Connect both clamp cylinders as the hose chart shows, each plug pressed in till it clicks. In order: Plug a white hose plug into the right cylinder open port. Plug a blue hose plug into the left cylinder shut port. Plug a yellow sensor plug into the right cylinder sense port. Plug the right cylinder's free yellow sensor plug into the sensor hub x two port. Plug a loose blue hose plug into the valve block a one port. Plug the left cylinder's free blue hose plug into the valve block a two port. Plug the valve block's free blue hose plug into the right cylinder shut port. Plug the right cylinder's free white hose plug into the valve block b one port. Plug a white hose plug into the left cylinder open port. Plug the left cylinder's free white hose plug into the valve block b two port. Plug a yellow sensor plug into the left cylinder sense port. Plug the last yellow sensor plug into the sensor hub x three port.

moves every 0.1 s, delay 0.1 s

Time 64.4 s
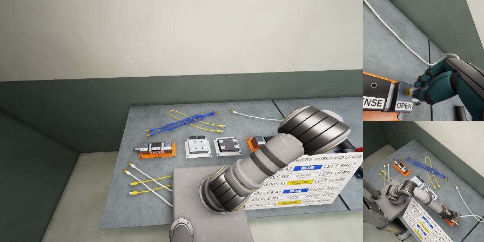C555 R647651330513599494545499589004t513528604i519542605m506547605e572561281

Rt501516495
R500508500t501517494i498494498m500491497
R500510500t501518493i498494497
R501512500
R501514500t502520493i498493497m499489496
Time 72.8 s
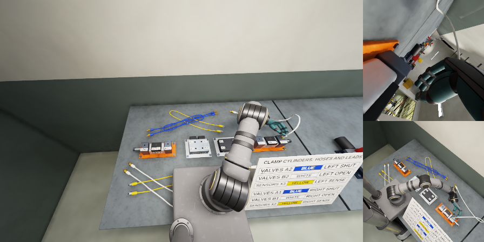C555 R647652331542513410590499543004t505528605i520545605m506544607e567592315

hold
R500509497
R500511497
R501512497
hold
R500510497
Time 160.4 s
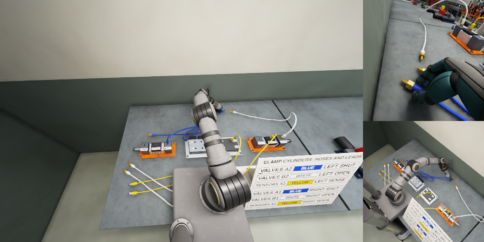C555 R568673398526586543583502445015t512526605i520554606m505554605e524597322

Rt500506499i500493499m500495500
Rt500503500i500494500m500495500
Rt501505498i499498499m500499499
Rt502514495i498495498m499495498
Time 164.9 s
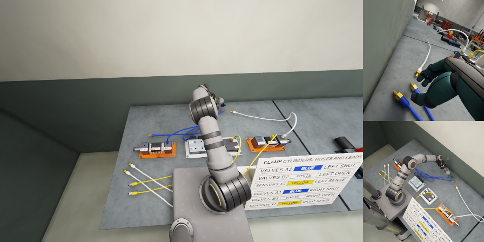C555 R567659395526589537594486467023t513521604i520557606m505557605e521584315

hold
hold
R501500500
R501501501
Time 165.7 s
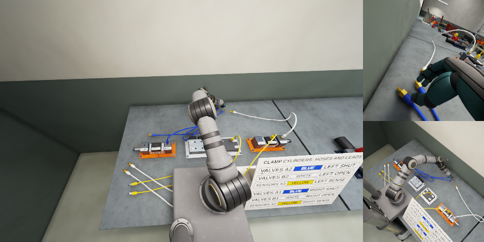C555 R568663396525589538595485471023t513521604i520557606m505557605e520586316

R504526509
R503523506
R502517502
R502512501
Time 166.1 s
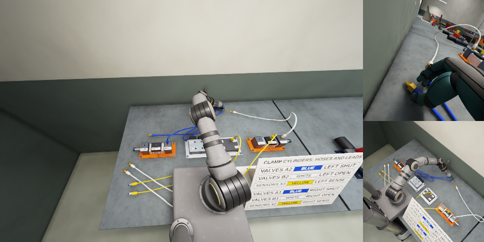C555 R569672399526589537594485470023t513521604i520557606m505557605e522594320

R501507501
hold
Rt500499501
hold
Rt499498501
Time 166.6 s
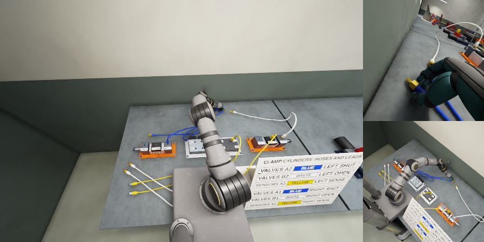C555 R570673399526589538594486470022t513523604i520557606m505557605e522596321

Rt499497501
Rt499503501i500494500m500495500
Rt499503500
Rt499504500i500493500m500495500
R502503500t499505500i500493500m500495500
Ri500498499m500495500
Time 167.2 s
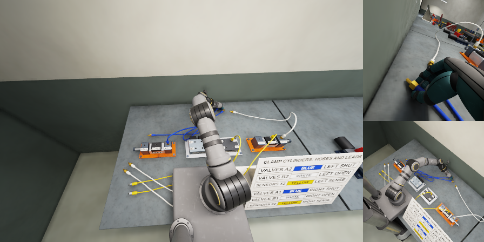C555 R569673399525589538594486470014t514525605i520552606m505553605e522596321

Rt499499500m500495500
Ri499500499m500495500
Rt499504499i499498500m500499500
Rt499514496i499494498m500497498
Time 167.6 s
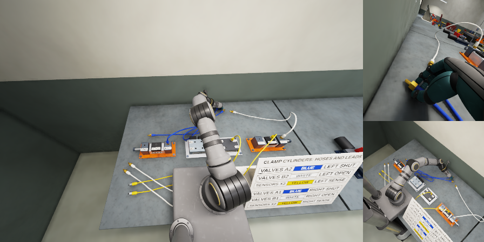C555 R570673399526589538594486470012t514525605i520551605m505548605e522596321

Rt501522493i498490497m500494497
Rt501525490i498488495m499490495
hold
hold
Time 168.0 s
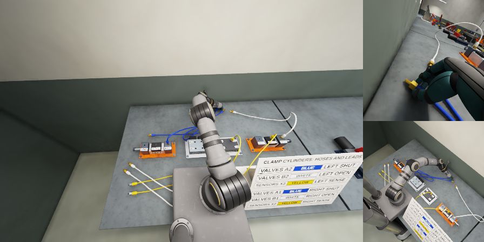C555 R570673399526589538594485470008t514528605i520550605m506548605e522596321

Rt501522491
hold
hold
hold
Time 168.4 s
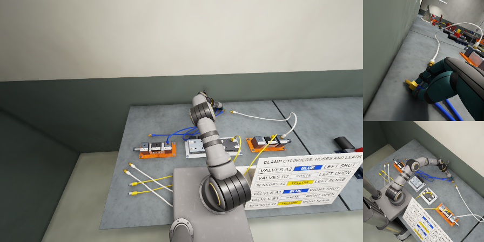C555 R570673399526589538594485470007t514529604i520549605m504548605e522596321

hold
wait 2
R500501500
R500498500
R500492500
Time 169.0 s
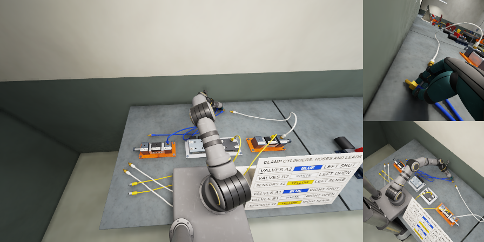C555 R570673399526589538594485470007t514529604i520549605m504548605e522596321

R500485500
R498480494500503501500t501516494i498491497m500492496
R495478484500508503500
R489475470500516505500
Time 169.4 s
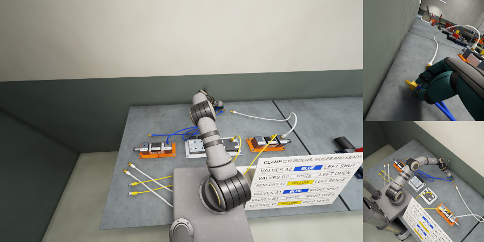C555 R569669398526589537594486468008t513529604i520549605m504548605e522594320

R483470456499523508500
R479465447498528510500t502518493i499490496
R477463442497531512500t502520492i498489496m500490495e504459477
R477463444496532514500t502522491i498488495
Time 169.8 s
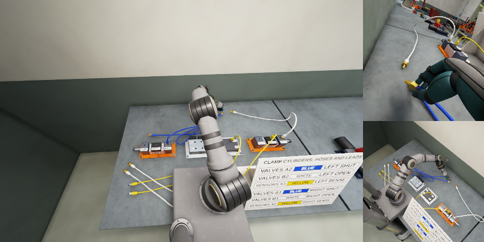C555 R564659384527591530584494446007t514529604i520549605m504548605e520583315

R478465448494532516500
R479468456493530520500
R481472464492527523500
R483476472491525525500
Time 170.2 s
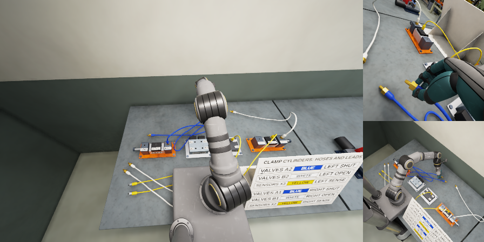C555 R556648368517597518561504421007t513529604i520549605m505548605e523572308

R484479477490523527500
R485480481490522528500
R486481482490522529500
R486482483491521529500
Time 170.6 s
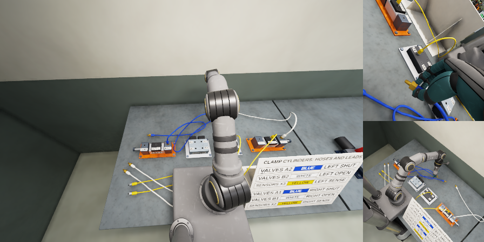C555 R550642360492599507537509407007t513529604i520549605m505548605e530568306

R487483482491521529500
R485484481491521529500
R484487479492521530500
R481492474493519531500
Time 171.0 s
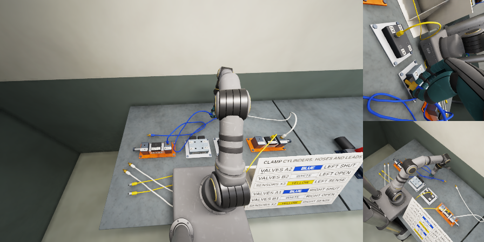C555 R545637354466594503514508401007t513529604i520549605m505548605e537567306

R478499467495517532500
R473507459497514533500
R469516452500512534500
R466524447502510535500
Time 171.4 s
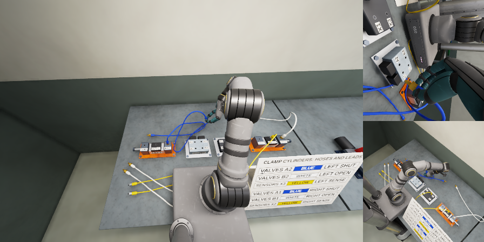C555 R537635344437577507493502400007t513529604i520549605m505548605e542563302

R464530445504509534500
R469535453504507528500
R480538469503504518500
R490533484501502509500
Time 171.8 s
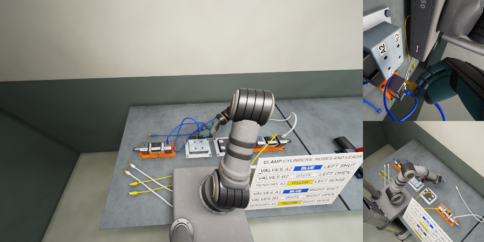C555 R525643328414549516482501402007t513529604i520549605m505548605e545561299

R497522494
R499510498t503522491m500489495
Rt503516494i498492497m500492496
hold
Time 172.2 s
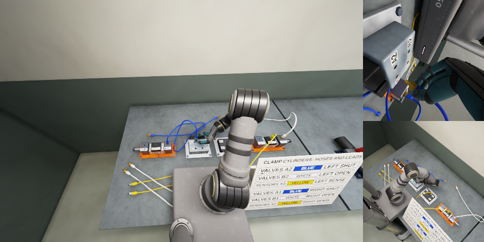C555 R523651324411542518480500402007t514528604i520549605m505548605e547565303

R500500500500500500500
Ri499491497
hold
hold
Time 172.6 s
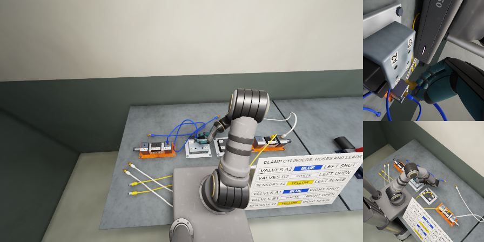C555 R522652324411542518480500402008t515528605i520549605m505548605e547565303

R501502500503500499500
R500504500508500498500
R500507499511500498500t500516495m499493497
R500508499511500498500
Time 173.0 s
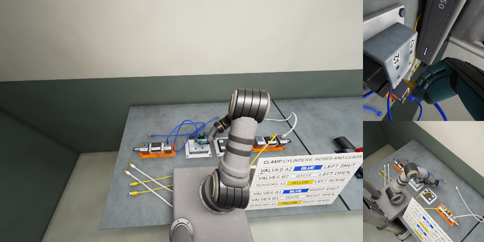C555 R522653324411542520480505402008t515528605i520549605m505548605e546564303

R500508499508500498500
R500507500
R500506500
R500506500
